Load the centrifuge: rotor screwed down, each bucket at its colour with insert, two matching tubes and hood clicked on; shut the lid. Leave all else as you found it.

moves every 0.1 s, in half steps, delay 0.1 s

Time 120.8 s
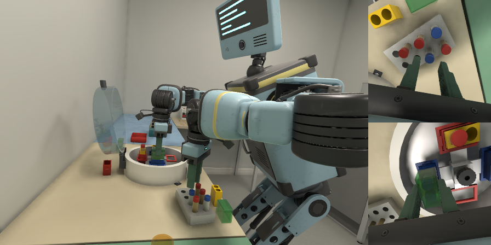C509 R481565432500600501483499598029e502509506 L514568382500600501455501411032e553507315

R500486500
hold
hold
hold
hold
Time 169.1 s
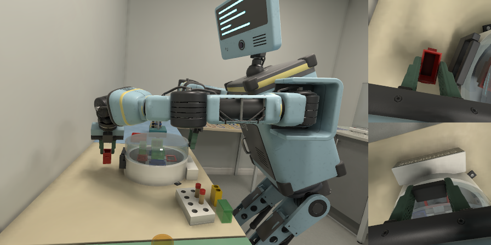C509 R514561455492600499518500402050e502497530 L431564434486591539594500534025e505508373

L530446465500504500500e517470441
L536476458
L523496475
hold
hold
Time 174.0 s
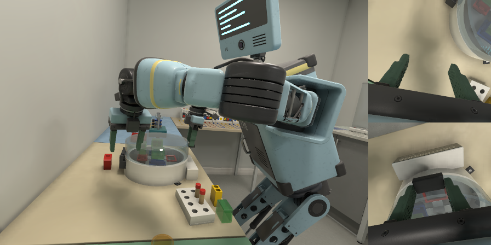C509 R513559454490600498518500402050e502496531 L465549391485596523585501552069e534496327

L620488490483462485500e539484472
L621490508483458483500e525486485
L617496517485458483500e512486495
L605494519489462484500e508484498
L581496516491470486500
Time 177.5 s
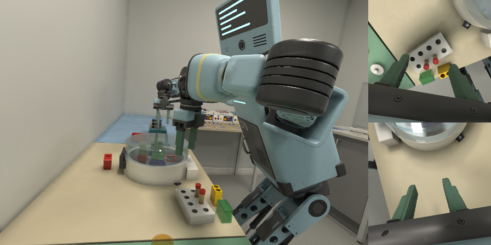C509 R473548510504592461400500491044e530502581 L506546392499600501550499587068e541491322

R479506525494522500500
R490502510
hold
hold
hold
B501498505
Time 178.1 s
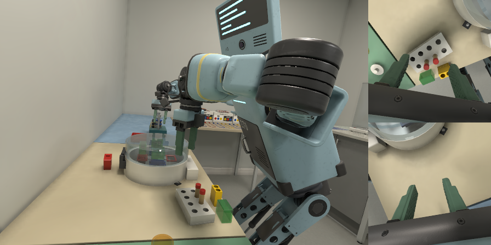C509 R470549514500591458400500501044e532502583 L506546392499600501550499587068e541491322

B503492518
B506484535
B509477551
B511473561
B511472565
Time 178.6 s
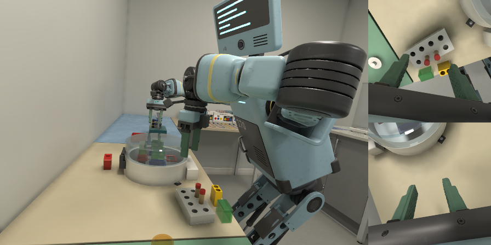C509 R461549505505591458401500489044e511502581 L511546389499600501540499592069e557491324

B511473563
B509476555
B507482542
B504490525
hold
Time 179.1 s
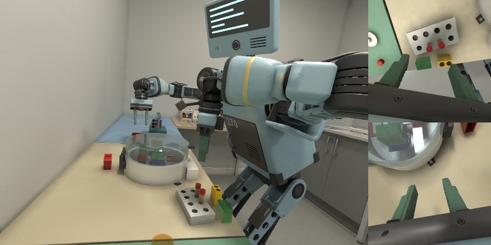C509 R449549489513591460405500470044e487502574 L520546385499600501521499598068e575491329

hold
hold
hold
hold
hold
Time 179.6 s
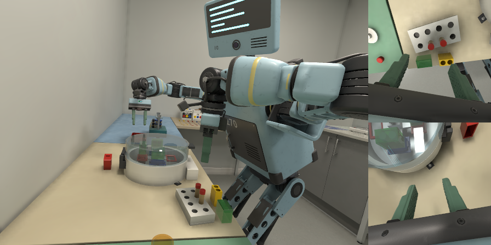C509 R448549487513591460405500469044e485502573 L521546384499600501520499598068e576491329

hold
R491510488496500498500 L499498516500498500500
R479522473492500498500 L496496540500494500500
R462542448488500497500 L493494574500488502500
R447556426482500495500 L491492603500484504500
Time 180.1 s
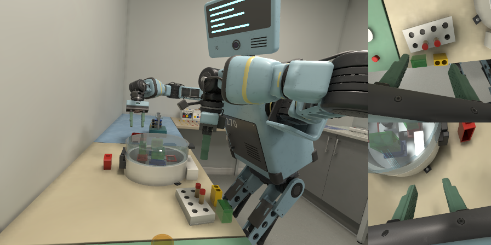C509 R444553481515588455405500469044e482505568 L521546393498600501515499599068e569489331

R438568415478500493500 L490490621500482502500e395464557
R434572411476502493500 L488490629502482502500e389462573
R438570415476502493500 L490488629502482502500e396462583
R442562421478502495500 L490488627502480504500
R457548440484502497500 L490490629500480504500
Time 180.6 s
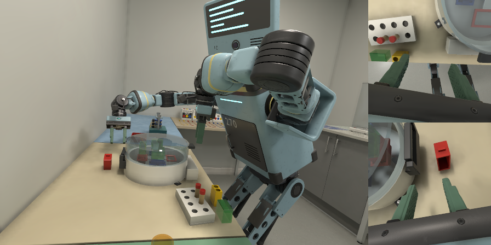C509 R429570461520577440405501469044e475517548 L518543423497600500500500600069e546482346

R472530461488500499500 L490492629500480502500
R485514481 L492506621502482502500e431484615
L493524606502484504500e447492601
L495536568
L497538530500496500500
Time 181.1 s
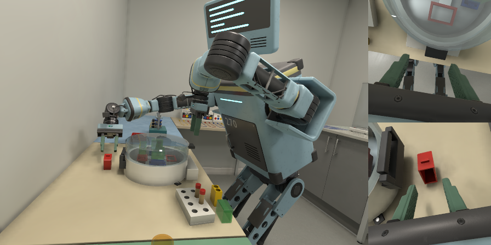C509 R424575453521572434405500469044e474523534 L516546455494600499484500599068e524477379

L496526506
hold
L500500498502500502500
hold
hold
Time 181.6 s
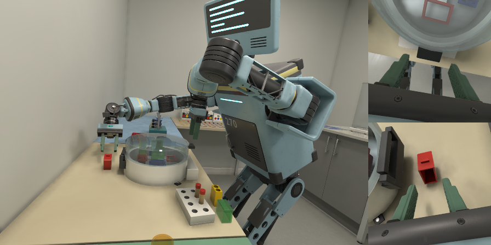C509 R424575453521572434405500469044e474523534 L516550456494600500483499598068e522479380

hold
hold
hold
L498502498
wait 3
R503510488502502500500
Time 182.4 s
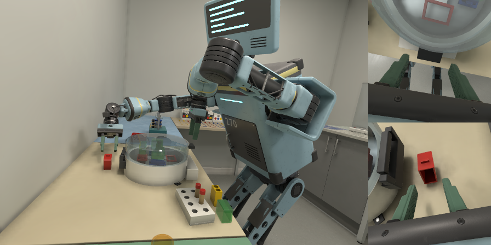C509 R424575453521572434405500469044e474523534 L516550455494600500483499598068e523479380

R509522474506502502500
R512536463506502502500
R512538461504500500500
R509530474
R503516488502500500481
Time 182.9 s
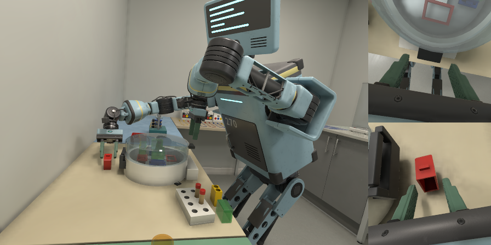C509 R426582446521575437405501470044e475526527 L516550455494600500483499598068e523479380

R500506498
hold
R500500500
hold
R500498500500500500495
R500494500
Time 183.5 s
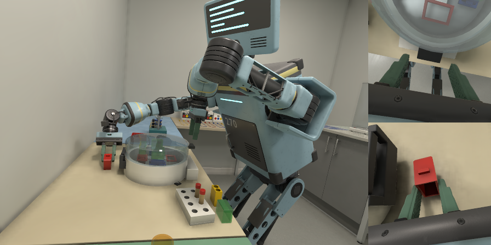C509 R426584445520575437405501470030e475526526 L516550455494600500483499598068e523479380

R500484500
R498474506
R491470528
R486472553
R490472577504502502500
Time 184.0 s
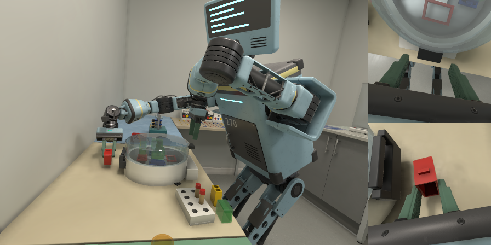C509 R425578449520575437404501470029e474524529 L516550455494600500483499598068e523479380

R502470588510502504500
R526468589518502505500e509458598
R550470582524504507500e515448599
R564470583530504507500
R570466589532504507500
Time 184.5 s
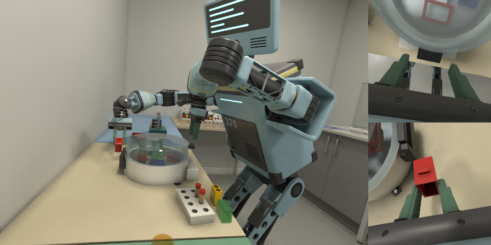C509 R433570474513587452404500474029e477512557 L516550455494600500483499598068e523479380

R572466593534504508500
R572464595534506508500
R572464593536506506500
R572464593536504504500
R568466589534504504500
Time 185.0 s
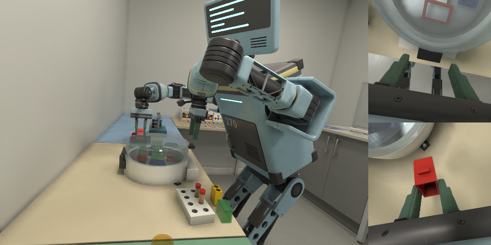C509 R453560499504598481402500479029e488502577 L516550455494600500483499598068e523479380

R564468581532504505500e536472544
R549474562524504505500e525482527
R530482541516502503500e517490517
R515492521510502500500 L500500500
hold
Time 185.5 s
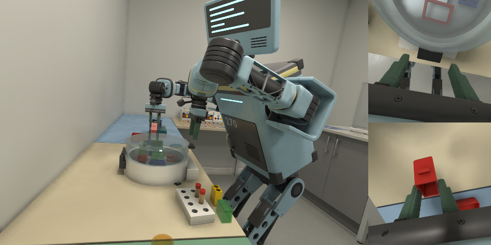C509 R464554514500600500402500482029e494498585 L516550455494600500483499598068e523479380

hold
hold
L500512500500500498500
L498524500
L496540498500500498500
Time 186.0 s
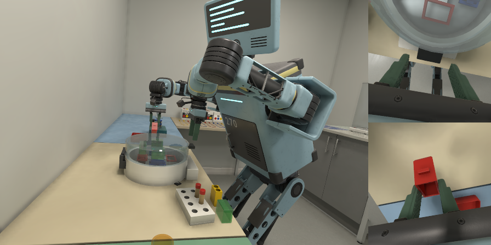C509 R464555514500600500402500482029e494498585 L516552455495600500483499598068e522479380

L496550498500500496500
L498552498
L498540498
L498526500
L498514500498500500476
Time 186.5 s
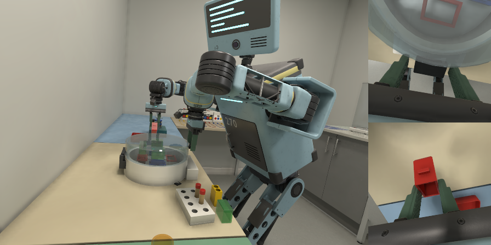C509 R464555514500600500402500482029e494498585 L515563455497600500483500598068e520487381

hold
L500500500
hold
L500496498500500502500
L498482498500500504493
